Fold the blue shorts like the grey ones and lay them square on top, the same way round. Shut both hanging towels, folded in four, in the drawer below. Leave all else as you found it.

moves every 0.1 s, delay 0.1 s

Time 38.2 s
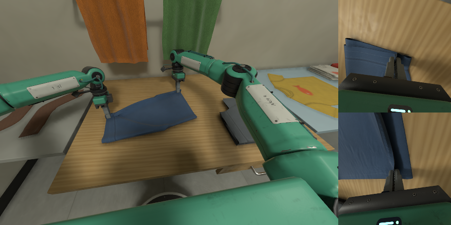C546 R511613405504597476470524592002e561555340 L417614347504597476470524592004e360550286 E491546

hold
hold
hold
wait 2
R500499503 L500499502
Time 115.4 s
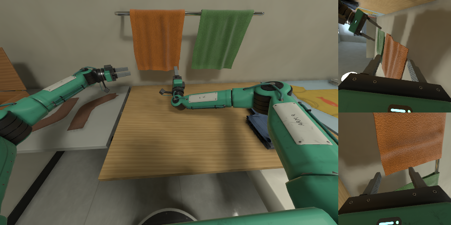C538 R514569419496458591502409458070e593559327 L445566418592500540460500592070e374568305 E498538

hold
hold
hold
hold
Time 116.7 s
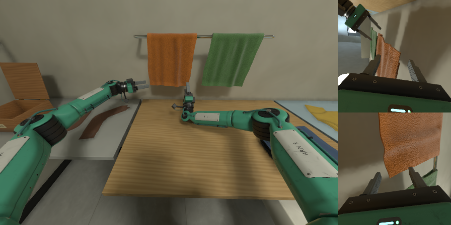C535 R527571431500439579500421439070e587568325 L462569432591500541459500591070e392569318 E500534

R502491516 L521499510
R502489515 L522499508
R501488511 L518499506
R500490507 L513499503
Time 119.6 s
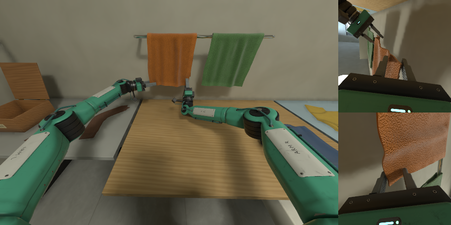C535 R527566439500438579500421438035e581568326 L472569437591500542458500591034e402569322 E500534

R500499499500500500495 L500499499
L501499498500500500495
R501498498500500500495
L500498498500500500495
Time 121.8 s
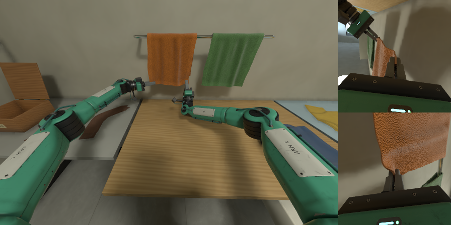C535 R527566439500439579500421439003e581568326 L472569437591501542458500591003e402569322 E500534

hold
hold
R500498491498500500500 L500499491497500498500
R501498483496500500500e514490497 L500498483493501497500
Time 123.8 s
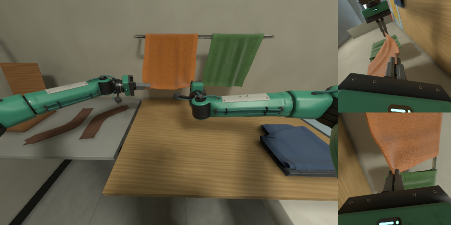C535 R527554390500501600500400501003e615538309 L472556388597511523480587544003e366547298 E500534

R500489475487500500500 L501488473482502499500
R500490475487500500500 L500489473481502499500
R500491474487500500500 L500490473481501500500
R501492473487501500500e503482490 L500491473482500501500
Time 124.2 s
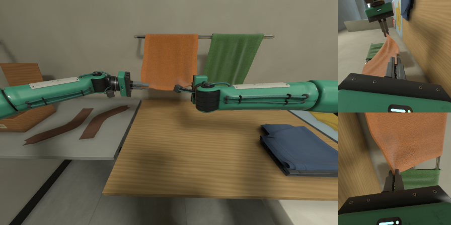C535 R527550379500520598500402520003e618531304 L472552377597515517482597518003e363539292 E500534

R501493473486501500500 L501491472482499501500
R500492473486500501500 L500491472482499501500
R500493473487500501500 L500492472482499501500
R500493473487500500500 L501492472482499501500e497480485
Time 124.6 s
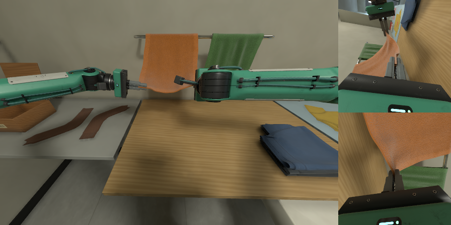C535 R527547367500539592500408539003e619524300 L472548365597520514481598491003e359532285 E500534

R500494473486500500500 L501492472482499501500
R500494472486500500500 L500493472482499502500
R501496473487500500500 L500494472482499502500
R501496474487500500500e499490494 L500494473481498501500
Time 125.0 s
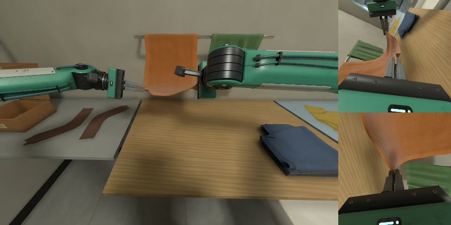C535 R527545355500557582500418557003e619520297 L472546353596525510480591464003e358524278 E500534

R500498475487500500500e499491495 L500495474482498501500
R500498475487500500500e498493497 L500496475482498502500e496495489
R500500476487500500500 L501497476482497503500e494500490
R500500476487500500500 L501497476483496504500e494502490
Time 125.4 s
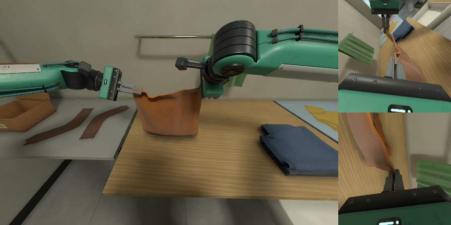C535 R527545345500572569500431572003e619516295 L472545342595530506480577440003e356521272 E500534

R501500476486500500500 L500497476483495504500e495499489
R501499476486501500500 L500497477482495504500e496497490
R500500476487501500500 L501497477482496504500e497497491
R500501477487500500500 L501498477482496503500e497499491
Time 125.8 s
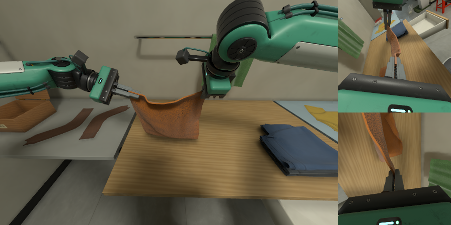C535 R527545335501584553500447584003e618514295 L472543333593537504481557420003e353521266 E500534

R500500478487500501500 L500499478482495503500e496502493
R500499478488500501500 L500499479483496504500e496503495
R500500482490500500500 L500499483487497503500e498501496
R501500488492500500500 L501499487490497502500e498502498
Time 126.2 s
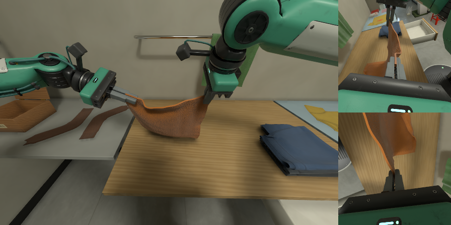C535 R527545326500593538500462593003e618514295 L472543324591541501484536408003e352521263 E500534

R501499493 L501499493
L501499497498500501500
hold
hold
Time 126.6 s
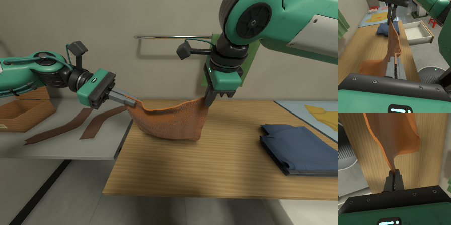C535 R527545324500594534500466594003e618514295 L472543323591542500485531406003e351522263 E500534

hold
hold
hold
L501500500
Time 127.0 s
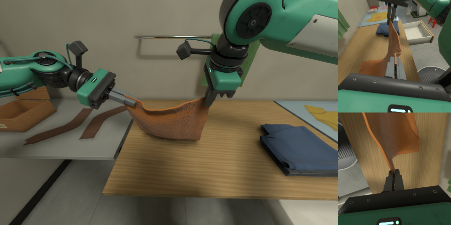C535 R527545324500594535500465594003e618514295 L472543323591542500485531406003e351522263 E500534

hold
L500499499
hold
hold
hold
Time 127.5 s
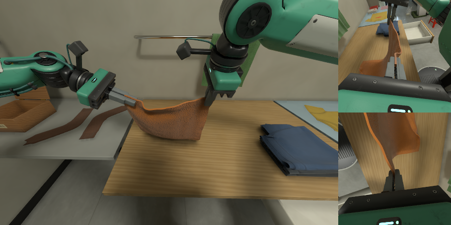C535 R527545324500594535500465594003e618514295 L472543323591542500485531406003e351522263 E500534

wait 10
R501495505501500500500 L501494505499500498500
R501489512503500500500 L500488512498499497500
R501482519505500500500 L500482520496498496500
R502477524507500500500 L500476525496498494500
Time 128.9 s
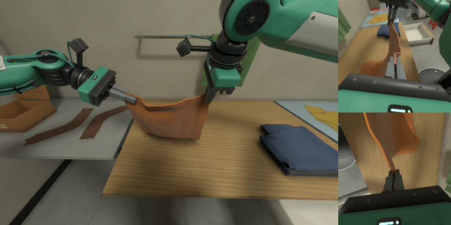C535 R527542328500593537500463593003e617513295 L472540327592540500487529405003e353521266 E500534

R502474527508500500500 L500474527496498493500
R502474527508500500500 L500474527495498493500
R502474526508500500500e493492499 L500473527495499493500
R501474526508500500500 L500473527496499494500
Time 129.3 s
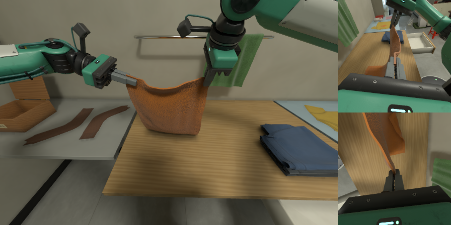C535 R528531340500588547500453588003e614510295 L471529339595530499492523403003e357520272 E500534

R501473527508500500500 L500473526495498494500
R502473527508500500500 L501473526495498493500
R501473526507500500500 L501473526496498494500
R501473526506500500500 L501473526497499494500e516493517
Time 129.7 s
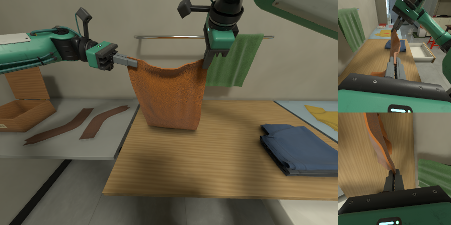C535 R528520352500583556500444583003e610508296 L471518351598521499495517402003e362519280 E500534

R501473526506500500500 L501472526498499494500e518493518
R501473526506500500500 L501472526498499495500
R501473525505500500500 L501472525498499495500
R501472525505500500500e484491503 L501471525498499495500
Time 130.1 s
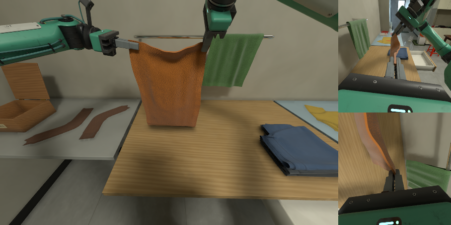C535 R528508364500578562500438578003e604505297 L471506363599514499497514401003e369516287 E500534

R501472526505500500500e483491502 L501471525498499495500
R501472525505500500500e482492504 L501471524498500494500
R501472526505500500500 L501472524498500494500
R501472525505501500500 L501473524498499495500
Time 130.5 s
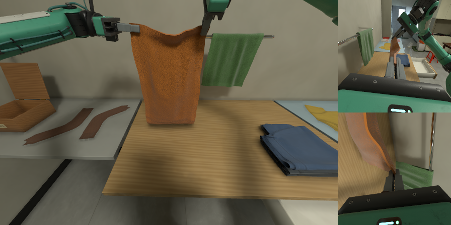C535 R528496376500575566500434575003e597501298 L471493375600506499498511401003e379514295 E500534

R500477520505501500500 L501477519498499496500
R500483513504500500500 L501483512499499497500
R501491506 L501490505500500498500
hold
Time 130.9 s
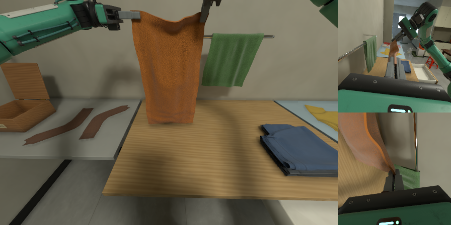C535 R528488384500571570500430571003e591499299 L471485382600500500500509400003e385514299 E500534

hold
R501499498
hold
hold
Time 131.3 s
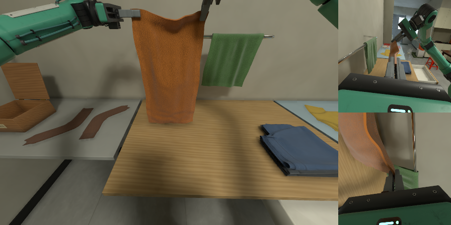C535 R528488384500571570500430571003e591499299 L471485382600500499500509400003e385514299 E500534

hold
hold
hold
R501499499501500500500
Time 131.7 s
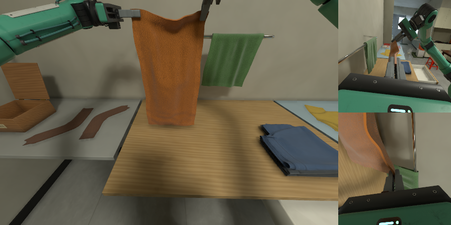C535 R528488384500571570500430571003e591499299 L471485382600500499500509400003e385514299 E500534

hold
hold
hold
R500499498
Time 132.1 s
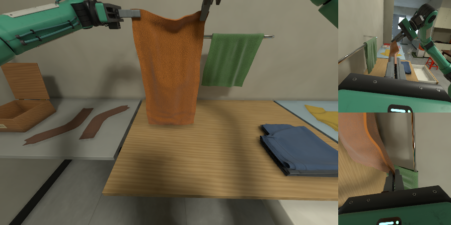C535 R528488385500571571500429571003e591499299 L471485382600500499500509400003e385514299 E500534

hold
hold
hold
hold
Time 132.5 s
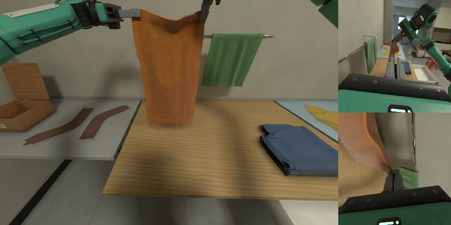C535 R528488384500571571500429571003e591499299 L471485382600500499500509400003e385514299 E500534

hold
hold
hold
hold
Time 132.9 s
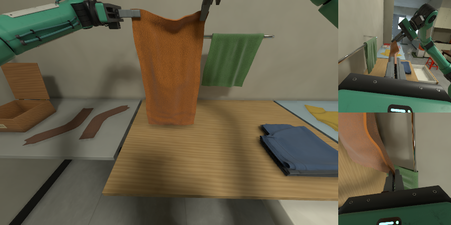C535 R528488384500571571500429571003e591499299 L471485382600500499500509400003e385514299 E500534

hold
hold
hold
hold
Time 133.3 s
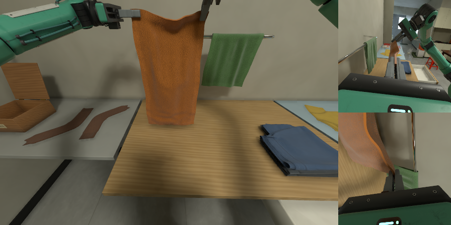C535 R528488384500571571500429571003e591499299 L471485382600500499500509400003e385514299 E500534

hold
hold
hold
hold
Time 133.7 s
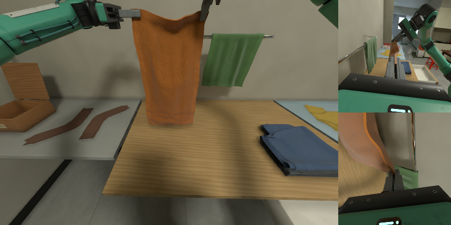C535 R528488384500571571500429571003e591499299 L471485382600500499500509400003e385514299 E500534

hold
hold
hold
hold
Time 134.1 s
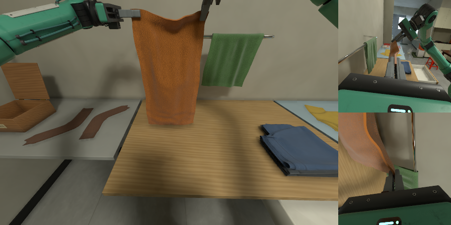C535 R528488384500571571500429571003e591499299 L471485382600500499500509400003e385514299 E500534

hold
hold
hold
R503500492498500500500 L500501492
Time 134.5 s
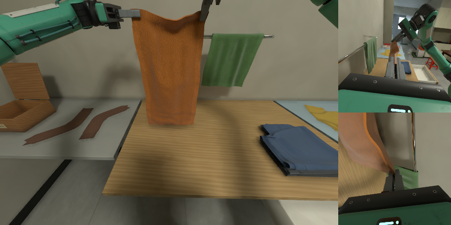C535 R528488384500571571500429571003e591499299 L471485382600500499500509400003e385514299 E500534

R505502483495500500500 L500502484501500500500
R506505474492500500500 L500504475503500500500
R506508468490500500500e508499495 L500507470503500500500
R505510468490500500500e509499494 L499510470502500501500
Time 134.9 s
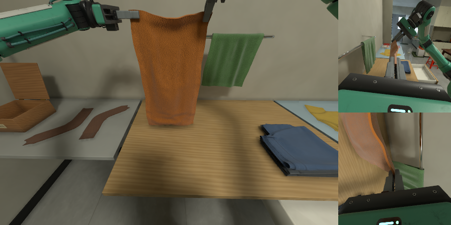C535 R530490375500578563500437578003e595499297 L471487373600500500500512401003e377515293 E500534

R503511470491500500500 L499511471502500501500
R502515473492500500500 L500515473502500502500e483502484
R501517474493500500500 L500518475501500503500
R501520475494500500500 L501519475501500504500
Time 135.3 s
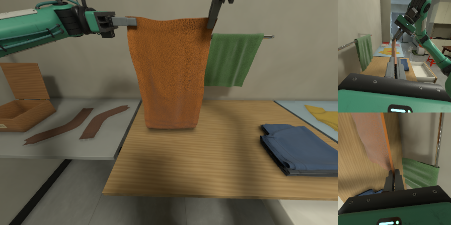C535 R531497363500585553500447585003e600500296 L471494362600502500500514401003e368516285 E500534

R501522476494500501500e513506498 L500521476501500504500
R501523476494500500500e514500492 L500523477501501504500
R501524476494500500500e513499491 L500525477501501504500
R500526476494500500500e512505496 L500525477501500503500
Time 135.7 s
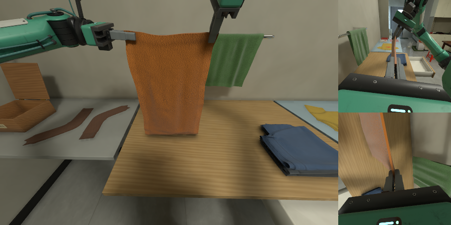C535 R531508353500589546500454589003e606501293 L471505352600508500498516401003e362519279 E500534

R501526477494500500500e511509499 L500525478501500503500
R501525478494500500500e510509500 L500525478501500504500
R501525478494500501500e510509501 L500525478501500504500
R500525476495500500500 L500524477500500504500
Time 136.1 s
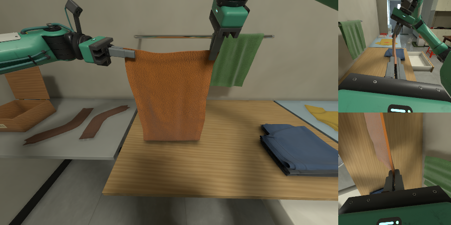C535 R531519344500592539500461592003e611504292 L471516343599513500498517402003e356523273 E500534

R501524475495500500500 L500524475499500504500
R501524474495500500500 L500524473500500504500
R501524472495500500500 L500525473500500504500
R500525472494500500500e508506498 L500525472499500505500
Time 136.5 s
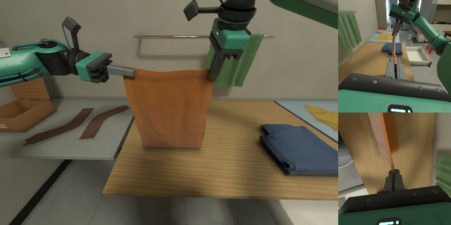C535 R531530333500595533500467595003e616508292 L471527332598518500497516401003e351526267 E500534

R500525472494500500500 L499525473499500505500
R500525473495500500500 L499525474499501504500
R501525475495500500500 L500525475499500504500
R501524479495500500500 L500525479499500505500
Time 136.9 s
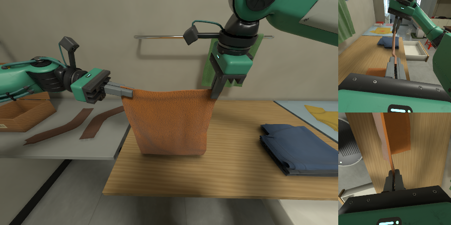C535 R531542322500597525500475597003e620511291 L471539321597524500496515401003e347530261 E500534

R501524482495500500500 L500524482499500505500e497501492
R501523487494500500500 L500523487499500505500
R501522492494500500500e502508504 L500521493499500505500
R501521501494500500500 L500520503497499506500
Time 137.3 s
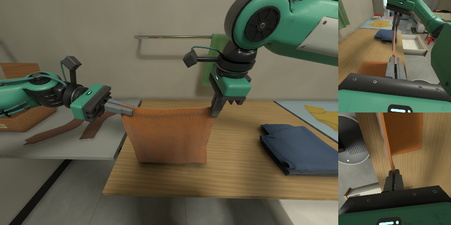C535 R531552316500598518500482598003e621515292 L471549316595530500496513401003e346531259 E500534

R501520510493500500500 L500520511496498507500e505498512
R501519520493500500500 L500519521495498507500
R501519527493500500500 L500518527495498508500
R501519529493500500500 L500518530495498508500
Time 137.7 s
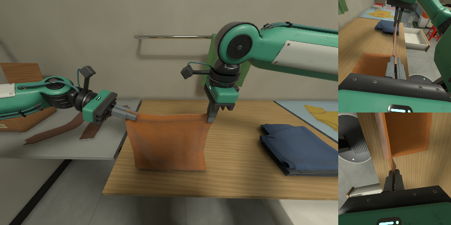C535 R531561324500600507500493600003e620521298 L471558324592540500497505400003e349528265 E500534

R502518529494500500500 L500518529495497508500e515492524
R501519526494500500500 L500519526496497507500e512499523
R501520524495500500500 L500520524496497506500
R501520523495500500500 L500520523496497505500
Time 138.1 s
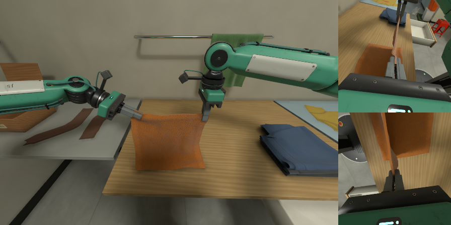C535 R531570335500600497500503600003e617527303 L471567336587549500501498400003e355526275 E500534

R502521522495500500500e491511511 L500520522497497506500
R502521522496500499500 L500521522497498506500
R501521522496500499500 L500521521496498505500
R501521522495500500500 L499522521496497505500
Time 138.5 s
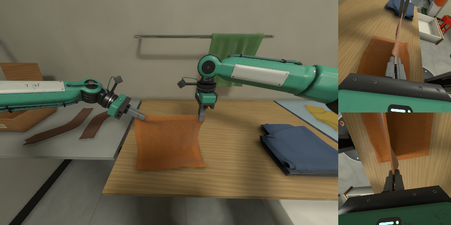C535 R531579345500599490500510599003e613532308 L471576346583555500504493400003e361525283 E500534

R502522522495500500500 L499523521497497506500e512506520
R502523521496500500500 L500522521497497506500e513508521
R501522520496500499500 L499522520497497506500
R501517516496500499500 L499518516498498505500
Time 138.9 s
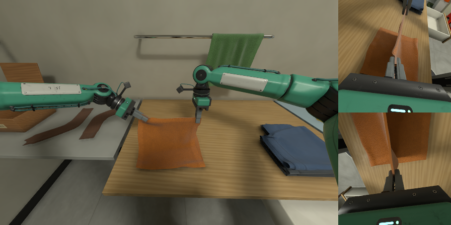C535 R531589354500598482500518598003e609538313 L471587355579562500509488401003e366527291 E500534

R502512511 L499513511498499503500
R502507506499500500500 L499506505499499502500
hold
hold
